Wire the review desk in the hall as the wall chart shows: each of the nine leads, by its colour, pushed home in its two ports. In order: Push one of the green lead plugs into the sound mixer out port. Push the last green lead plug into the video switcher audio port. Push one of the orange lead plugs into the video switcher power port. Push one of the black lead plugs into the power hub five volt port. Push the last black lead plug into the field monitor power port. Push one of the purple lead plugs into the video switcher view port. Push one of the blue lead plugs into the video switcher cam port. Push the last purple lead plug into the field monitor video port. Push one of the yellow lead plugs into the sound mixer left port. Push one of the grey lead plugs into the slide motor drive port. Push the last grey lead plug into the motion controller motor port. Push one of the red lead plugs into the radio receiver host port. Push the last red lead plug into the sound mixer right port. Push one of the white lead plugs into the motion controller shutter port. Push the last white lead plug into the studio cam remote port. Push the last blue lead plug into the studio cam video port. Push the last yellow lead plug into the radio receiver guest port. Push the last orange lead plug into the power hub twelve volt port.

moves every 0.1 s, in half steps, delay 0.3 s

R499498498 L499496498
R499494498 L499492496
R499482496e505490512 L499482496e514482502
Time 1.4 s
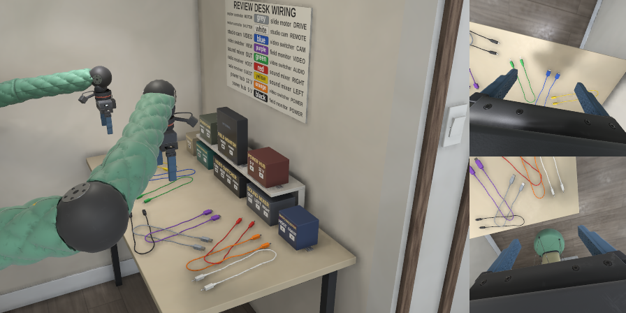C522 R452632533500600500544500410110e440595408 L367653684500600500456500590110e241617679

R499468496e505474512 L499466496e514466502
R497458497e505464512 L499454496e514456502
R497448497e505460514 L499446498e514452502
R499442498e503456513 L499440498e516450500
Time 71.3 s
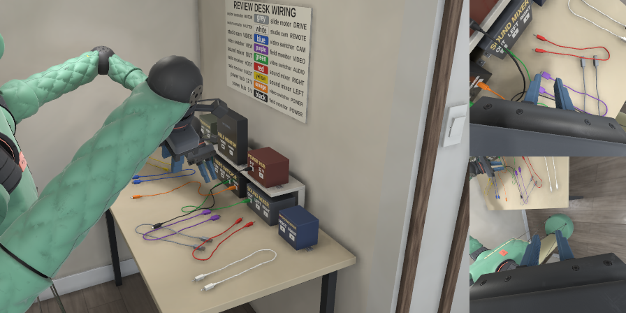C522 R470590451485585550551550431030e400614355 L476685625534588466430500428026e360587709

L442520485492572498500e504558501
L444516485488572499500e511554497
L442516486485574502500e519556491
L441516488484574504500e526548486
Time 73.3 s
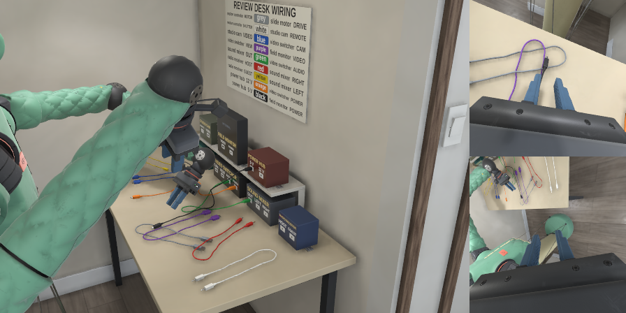C522 R470590451484585550551550431030e400614355 L438706616443571457440500580026e370622705

L487456480513438489500e439460535
L485464479516430488500
L484478481517426492500
L484488481516426494500
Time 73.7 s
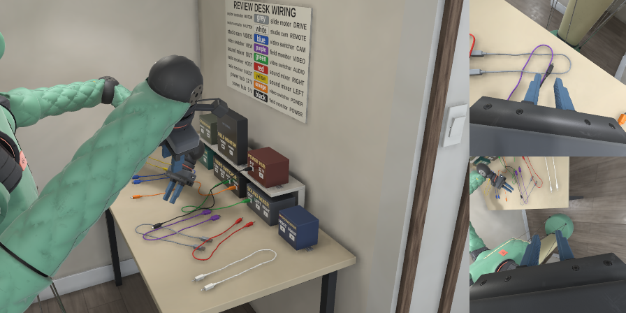C522 R470589451485585550551550431030e400614355 L436698613462577449419499559026e361617710

L484496483515430498500
L483496485513432499500e487456503
L483498485508436500500e494462500
L485498488506438502500e498472499
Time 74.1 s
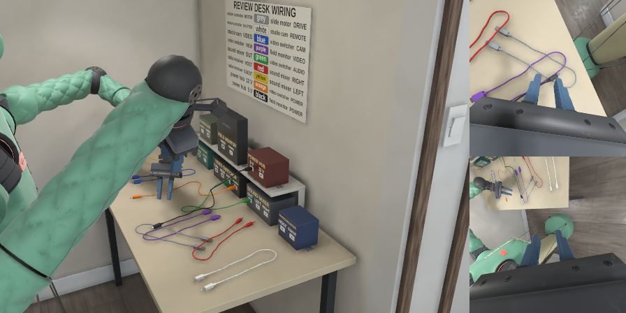C522 R470590451485585550551550431030e400614355 L433695608496585448400500508026e348608717

L482498489504440501500e491508504
L480498489502440501500e479562509
Re504494501 L482500489500438500500e479580509
L482498489499436498500
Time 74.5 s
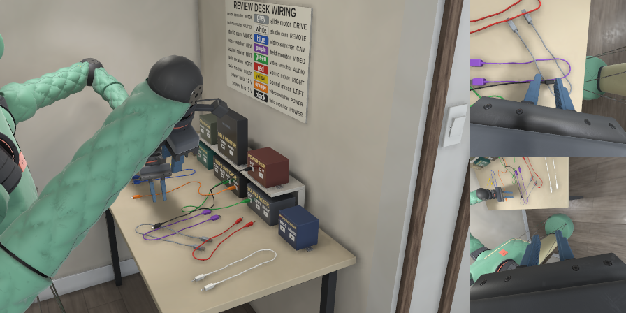C522 R470590451484585550551550431030e400614355 L430695605519588457408500460026e344599718

L480498489497432497500
L481500487497432495500
L481506487496430491500e520568487
L478510488495426486500e530576479
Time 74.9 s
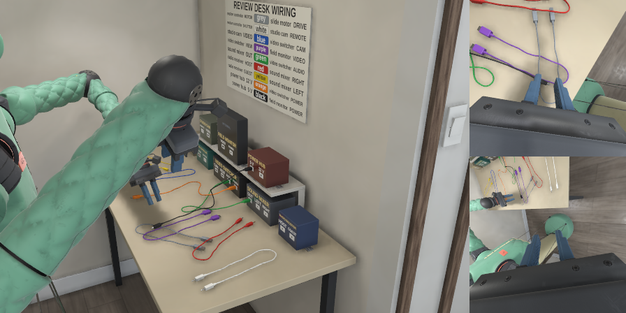C522 R470589451485585550551550431030e400614355 L427695603537588470437500422026e339612720

L476520489498426485500
L475530491501424482500e559602458
L475540493503424480500e575598445
L475544491506428479500e579600436
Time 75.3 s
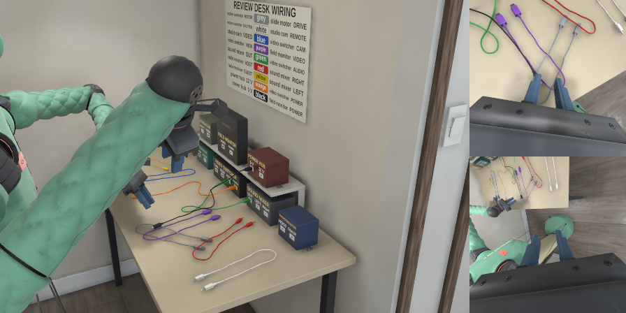C522 R470590451484585550551550431030e400614355 L423697600553584493486500401026e341627718

L475542491507438483500e590562433
L478532496507452488500e594514442
L484520498506466491500e572504455
L489512501505480495500e541508470
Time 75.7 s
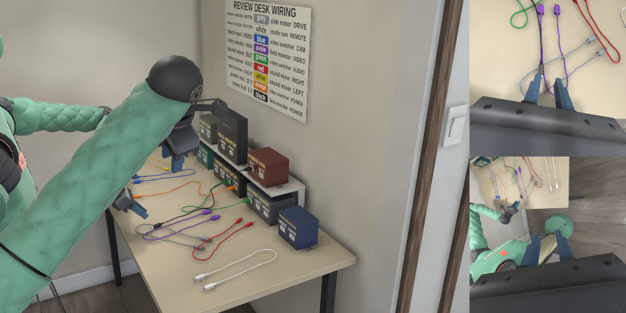C522 R470590451484585550551550431030e400614355 L418706598560576526540500408026e355649707

L493504502502492499500e518502486
hold
hold
hold
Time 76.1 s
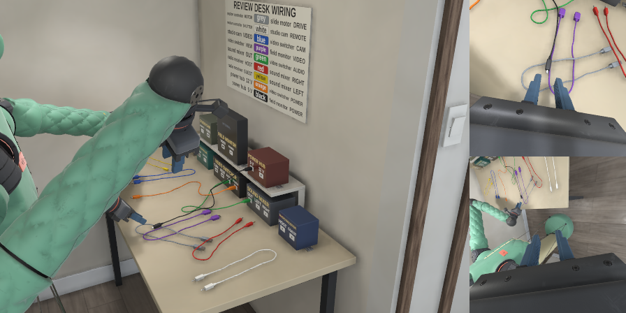C522 R470590451484585550551550431030e400614355 L415710597557571541559500419026e369652698

hold
hold
L498500499
L498502499
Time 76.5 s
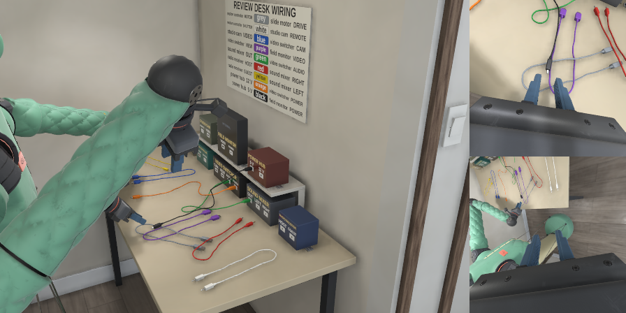C522 R470590451485585550551550431030e400614355 L415710597557571542559500419026e369652698

hold
hold
hold
L501488502499508502500e513464506
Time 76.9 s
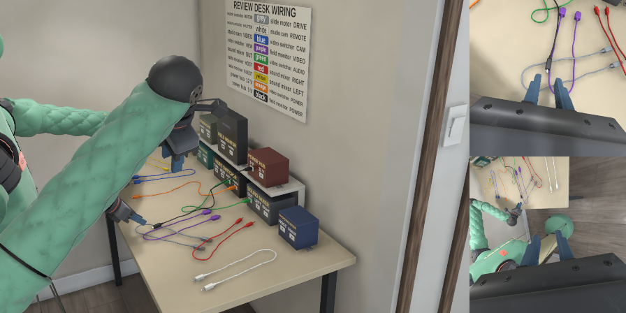C522 R470590451484585550551550431030e400614355 L415710597557571542559500419026e370652697

L506476502499518504500e518426517
L512462503495534509500e493404533
L515450504492548514500e460390556
L519446507493560519500e429400564
L521450508495570519500e418400561
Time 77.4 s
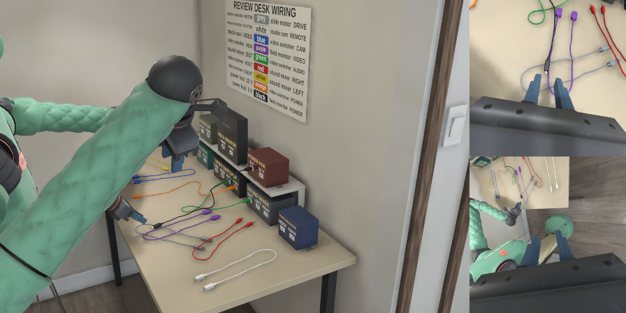C522 R470590451484585550551550431030e400614355 L416708597558572538554500416026e371644699

L521462508497576518500e425394550
L521474508499578518500e441396534
L520488510500574516500e463406515
L520494510501576513500e482402504
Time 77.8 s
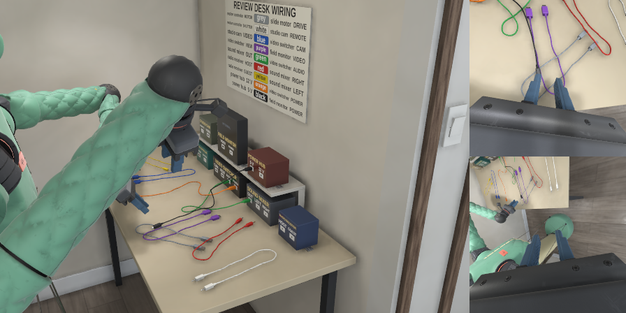C522 R470589451485585550551550431030e400614355 L421698598559581509513501401026e358622711

L518496511502572509500e500404494
L515496512502568507500e517406482
L511498511503562505500e527416476
L512496509502554501500e532426473
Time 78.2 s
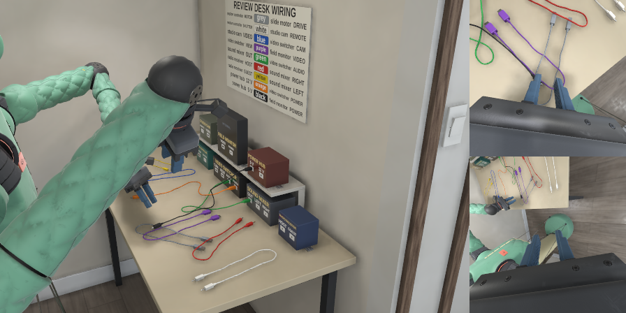C522 R470590451484585550551550431030e400614355 L425695600545587479456501410026e349600716

L512496509500550500500e529444477
L510496509498548499500e515484490
L508498508496548499500e495544511
L508498510496548499500e483586524
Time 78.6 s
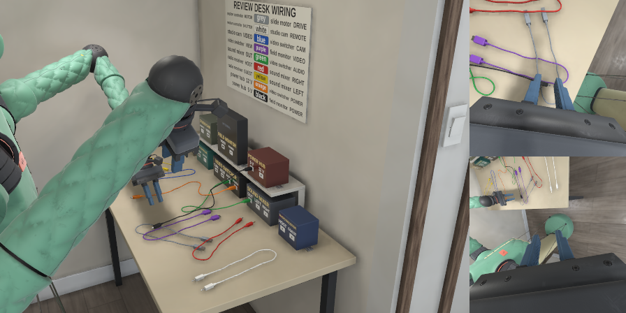C522 R470590451484585550551550431030e400614355 L429695602528589464420500439026e352582712

L507500512496550499500e489598520
L509504513492556498500e502588509
L510506511490560499500e519568497
L511512511487568501500e536560489
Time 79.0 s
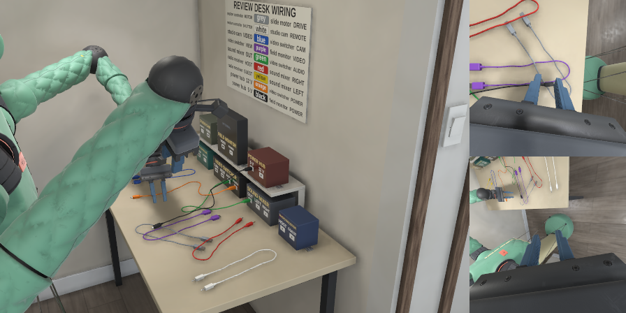C522 R470590451485585550551550431030e400614355 L432695604514588454404500471026e350588714

Re509496505 L513522514484574504500e553564481
L511534520482576506500e566566468
L511544522481574507500e575564460
L511538520483566510500e578550455
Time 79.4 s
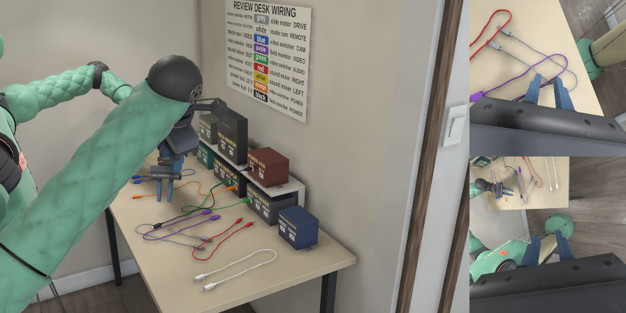C522 R470590451485585550551550431030e399613355 L434697607491584447401500517026e353603715

L507536519487558511500
L505528514492544508500
L502516509497528505500
L498508506499516504500
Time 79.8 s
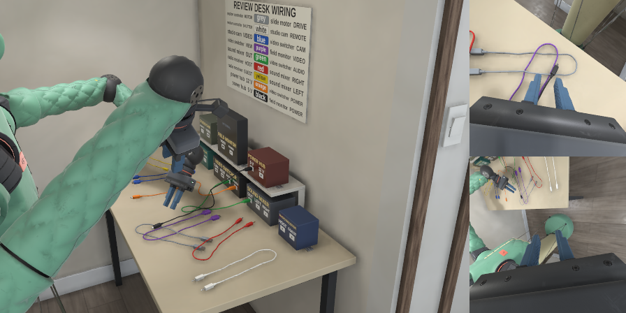C522 R470590451484585550551550431030e400615355 L438705611457575450425500566026e366616708

L497500503
hold
hold
L486504492501500498500
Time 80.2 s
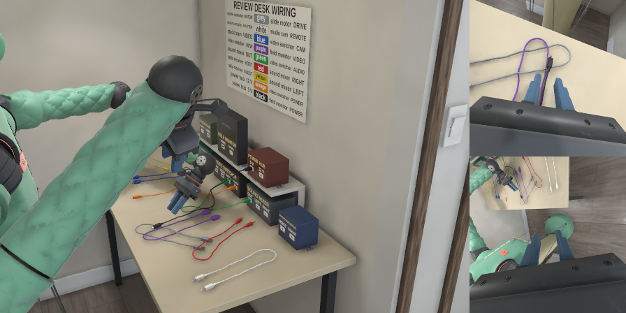C522 R470590451485585550551550431030e400615355 L439710613442570459443500582026e375621702

L470510482501502498500
L451518473500504500500e503508497
L441524466500504500500
L450530470501504498500
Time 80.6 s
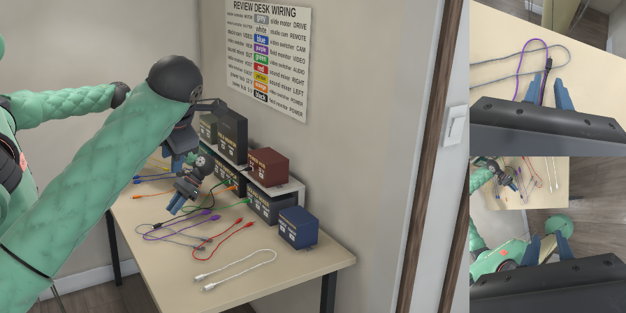C522 R470590451484585550551550431030e400615355 L437711612442571460443500582026e375621702

L468530481
L486522492
L492512498
L496504501
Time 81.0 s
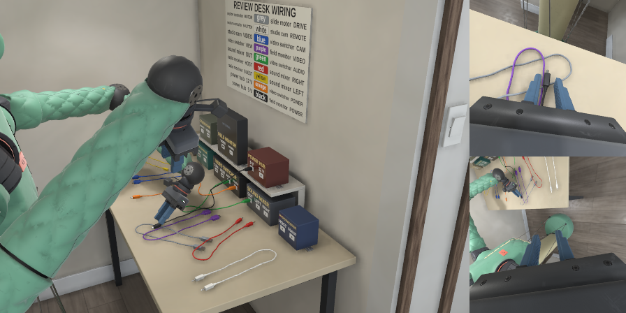C522 R470590451485585550551550431030e400614355 L427717605441571462446500584026e373623703

L496500501
L496498501500500500474
hold
hold
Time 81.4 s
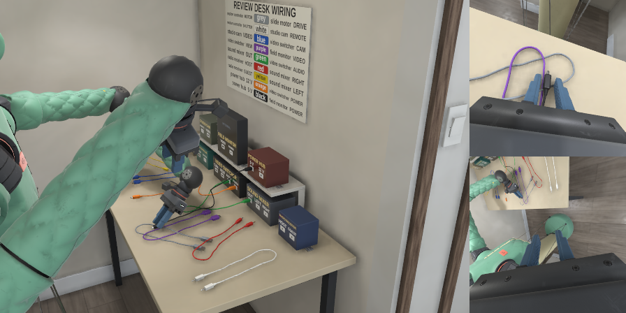C522 R470590451484585550551550431030e400614355 L426720605441571462446500584026e373625702

hold
hold
hold
L497486503500500500508
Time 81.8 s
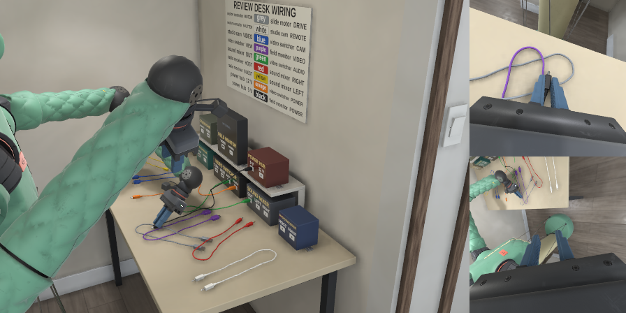C522 R470590451485585550551550431030e400614355 L425720605441571462446500584012e373625702

L495474509
L490474528
L485480550e477484517
L482492559e473490518
L482508553e476502514
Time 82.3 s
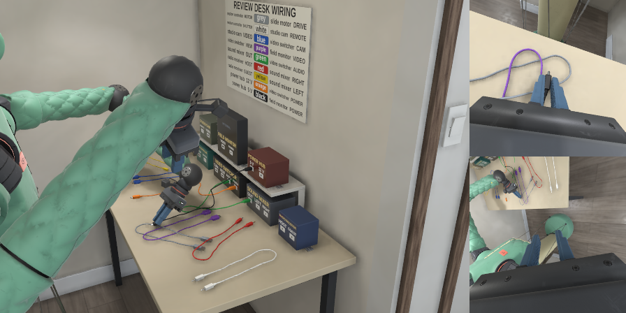C522 R470590451484585550551550431030e400614355 L425717606441571462446500584012e372624703

L487520534e491514504
L494524515e505516495
L497520503
L498514501
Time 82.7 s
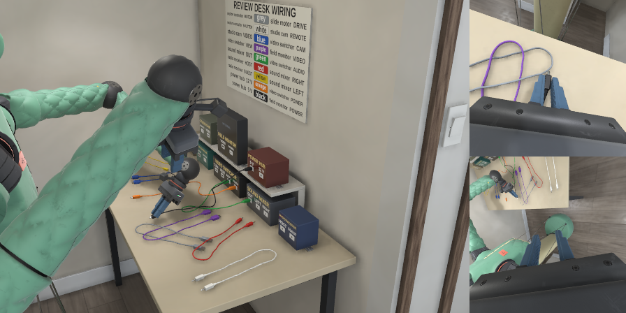C522 R470590451485585550551550431030e400614355 L421717618441571461446500584012e365621708

L498506501
hold
hold
hold
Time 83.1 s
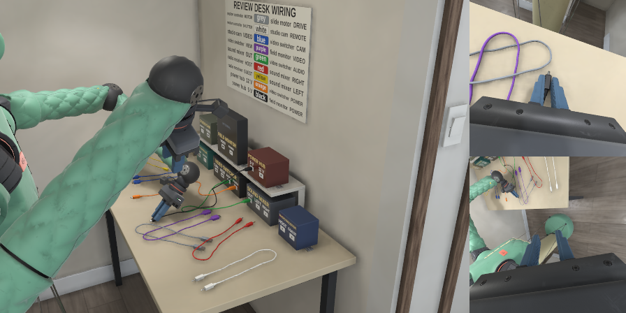C522 R470590451484585550551550431030e400614355 L421721619441571462446500584012e364624708

hold
L498486501501498498490
L499470502501494498500
L507448504503484497500
L514434508503468495500e468464520
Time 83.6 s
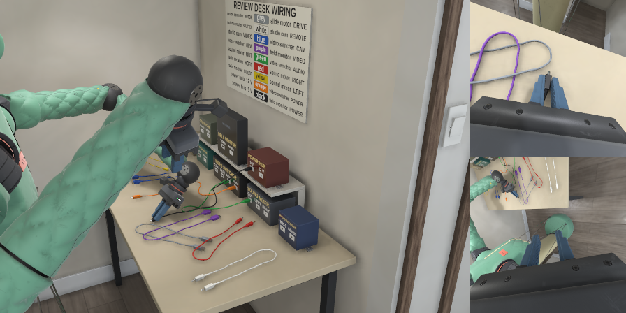C522 R470590451485585550551550431030e400614355 L421721619441571462446500584012e364624708

L521422514506450493500
L528416518508438492500
L532418521511432490500e430454531
Re508494502 L535418524513426491500e431446527
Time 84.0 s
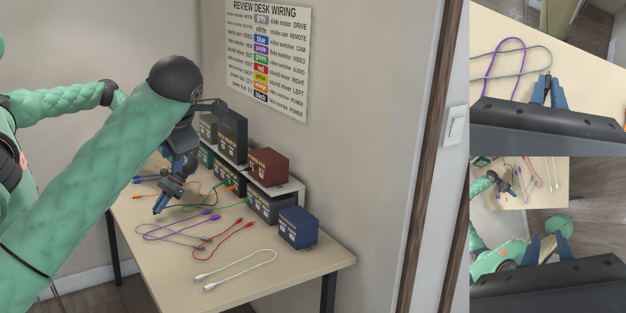C522 R470590451484585550551550431030e400614355 L423712620448573456435500576012e358618712

L536418526514424495500e439442521
Re508498502 L534418528515426498500e446440515
L535416530517426498500e459434508
L533422532515426500500e467434501
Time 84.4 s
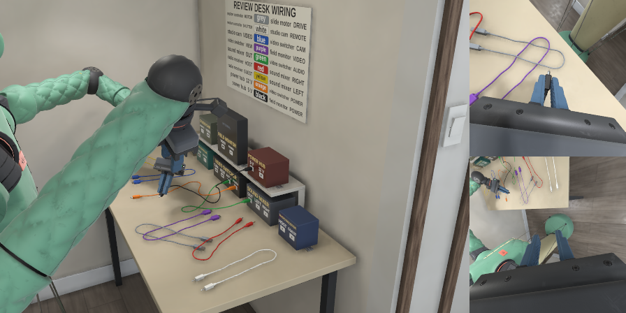C522 R470589451485585550551550431030e400614355 L431694624479580444406500535012e342607719

L540428537512426501500e480434497
L542446544509426505500e491442494
L552460555507424504500e503448490
L558478563504424501500e514456487
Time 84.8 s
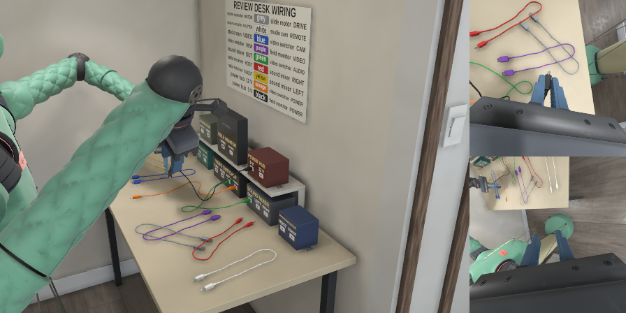C522 R470590451485585550551550431030e400614355 L439676630511586451402500479012e330592721

L563488568502424501500
L564494571501426498500
L564500571498426491500
L564498571496426484500
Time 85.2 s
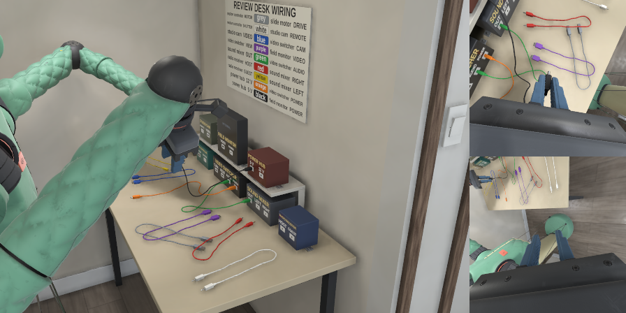C522 R470590451484585550551550431030e400614355 L450668642532589467429500430012e328580720

L560500570497430481500e524540502
L560500570498432475500
L558504569501434473500
L557506567505436474500
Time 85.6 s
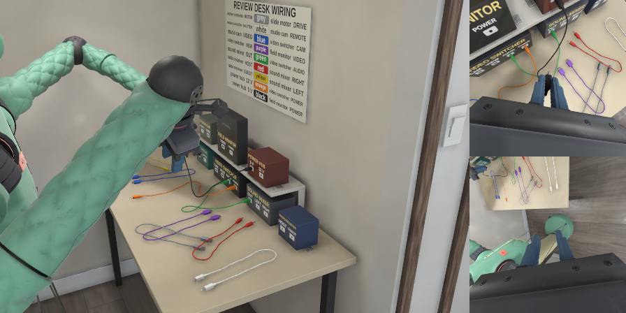C522 R470590451484585550551550431030e400614355 L465668657549586488477500403012e332577718

L551516559508446479500e557538488
L542528544507460483500e557538486
L531536531505476491500e549536488
L520540520503490497500e538528489
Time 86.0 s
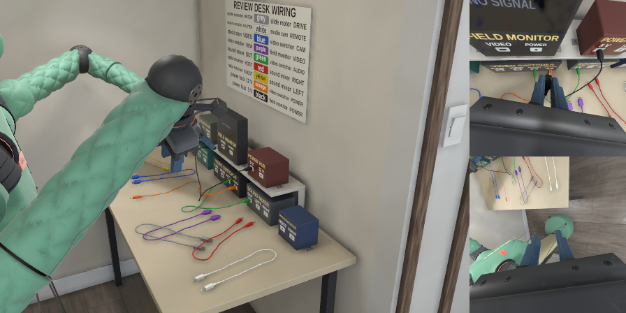C522 R470589451485585550551550431030e400614355 L478668672563576517526500404012e337587719

L509534513
L505522505
L501508502
hold
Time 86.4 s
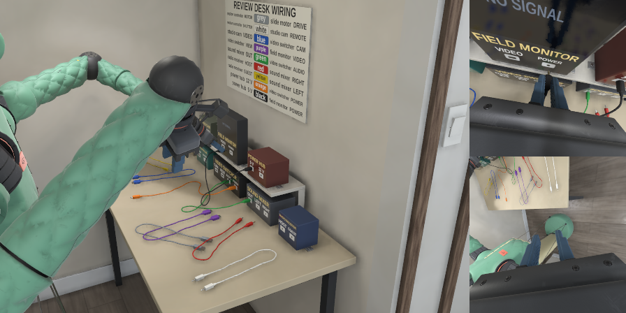C522 R470590451484585550551550431030e400614355 L486676679564570532545500411012e345593717

hold
hold
hold
hold
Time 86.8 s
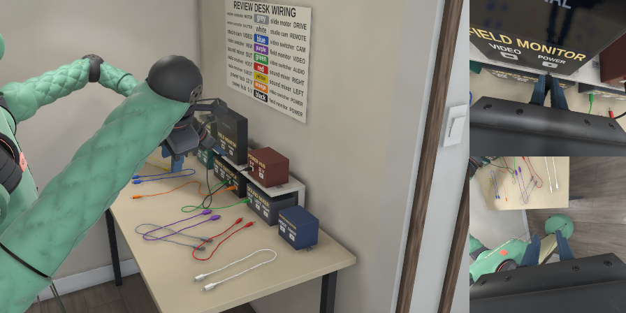C522 R470590451485585550551550431030e400615355 L487679680564570532545500411012e347595717

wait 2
L501496504
L510496511501498498500
L517498515
L523498516
L521496514
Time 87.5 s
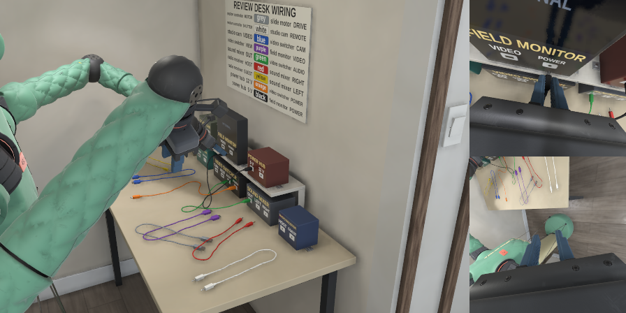C522 R470590451485585550551550431030e400614355 L488679681564570532545500411012e347595716

L517498513
L510498511
hold
L504498507
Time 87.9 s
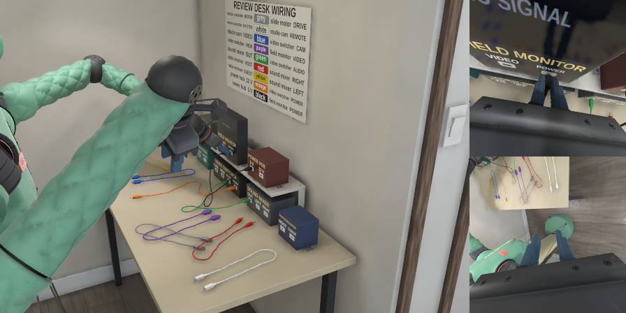C522 R470590451485585550552550431030e400614355 L492679683563571532545500411012e349595716

L506498508
L508498508
hold
hold
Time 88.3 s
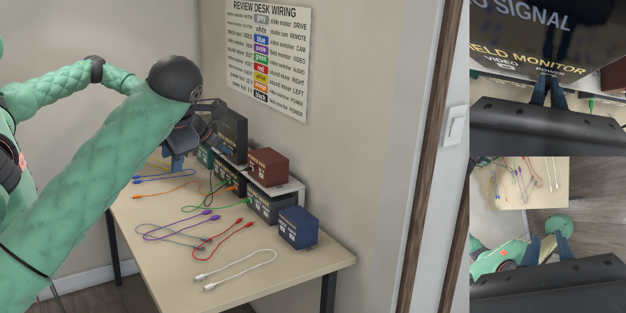C522 R470590451484585550551550431030e400614355 L492679683563570532545500411012e350596715

L497498503501500498500
L497498503502500499514
L497498503502500499500
hold
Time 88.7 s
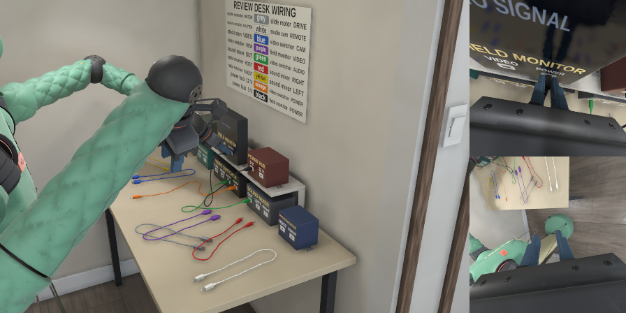C522 R470590451485585550551550431030e400614355 L492679683563571532545500411012e350596715

hold
L496494499
L487486494
L474478489
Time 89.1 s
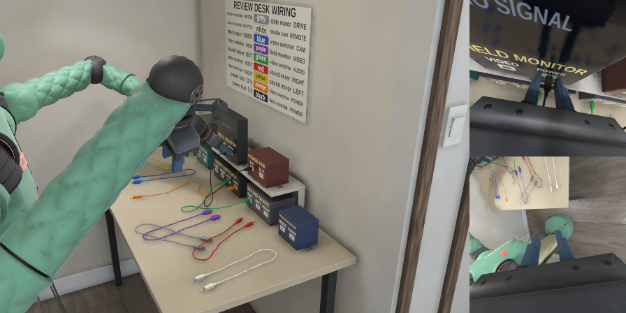C522 R470590451484585550551550431030e400614355 L492679683564570533545500411026e349596716

L459470477e486490505
L446468461500498500509e484482504
L439486440500494500500e498492499
L441516424500492500500e518514494
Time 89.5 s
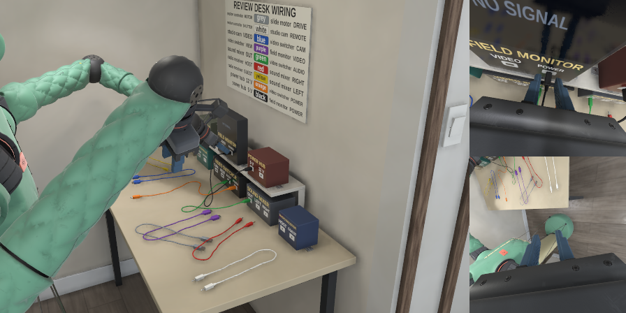C522 R470590451484585550551550431030e400615355 L489676681564570533545501411026e347595716

L449544410500490500500e543528487
L457568404498490501500e561542479
L462578403498488501500e574550472
L462578401500488500500e579554467
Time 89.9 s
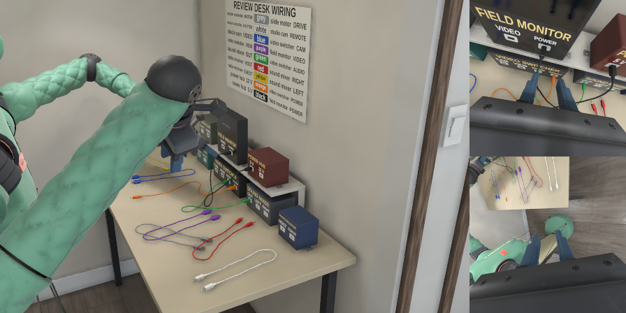C522 R470589451485585550551550431030e400615355 L477676667563569536549500413035e345594717

L460576400500488500500e583560460
L458576400500488500500e582566456
L464566412500490500500e574560456
L468558425499492502500e563552459
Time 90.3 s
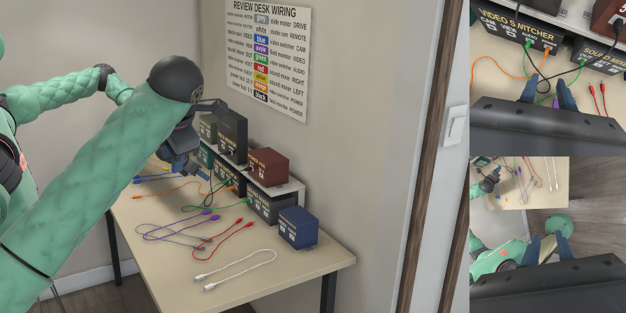C522 R470590451484585550551550431030e400615355 L469693645559570540557500418035e358604712

L477540448
L483524469500496500500
L491508487
hold
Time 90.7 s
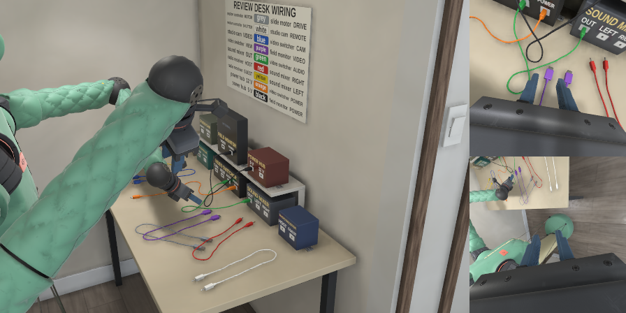C522 R470590451484585550551550431030e400614355 L462708627555571544562500422035e373616704

L498498499
hold
hold
hold
L512506516500506500500
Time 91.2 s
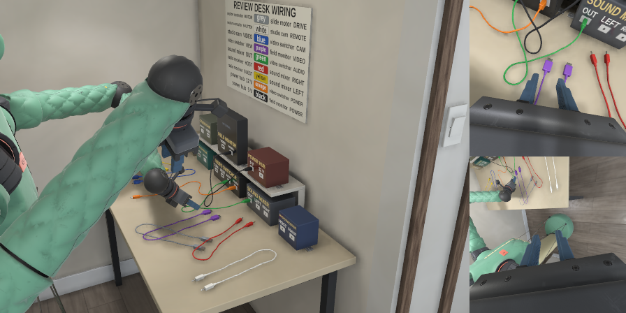C522 R470590451485585550551550431030e400614355 L461710624555570545563500423035e376620701

L528518528500512500500
L540530537498516499500e490500508
L543538540498518499500e493504504
L531532531500512500500e498508501
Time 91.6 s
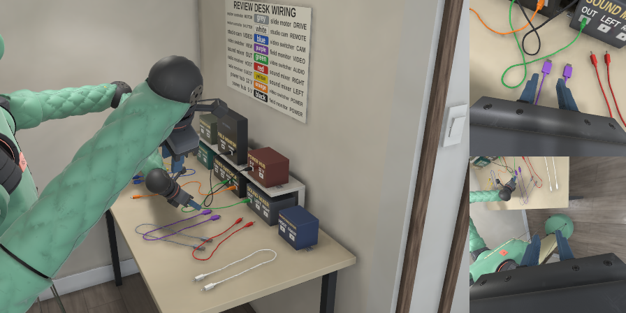C522 R470590451484585550551550431030e400614355 L463711626556570543561500421035e376620701

L513522514500506500485e502508499
L503512503
L498508501
L496504501
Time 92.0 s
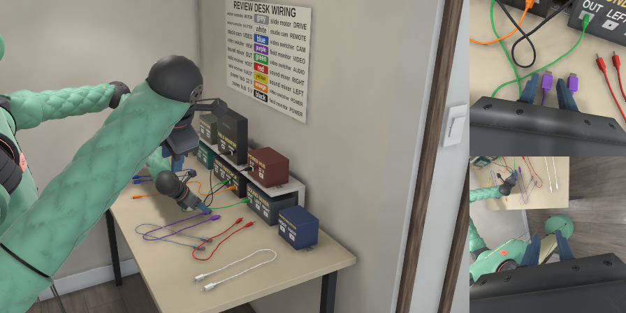C522 R470590451485585550551550431030e400614355 L471719632560571537553500415035e373621703

L498502501
hold
L498500501500500500490
L498498501500500500490
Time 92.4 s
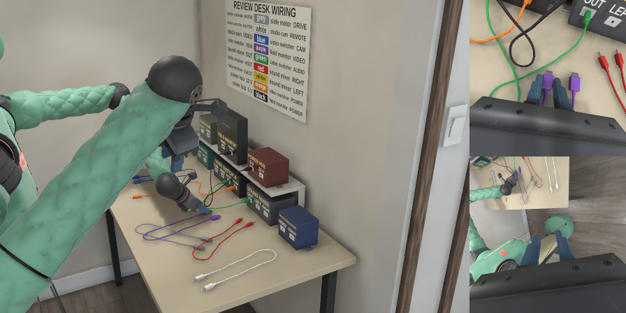C522 R470590451485585550551550431030e400614355 L471721633560571537552500415021e373622703

L498498501500500500490
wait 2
L496486501
L490468497
L485440494e497470505
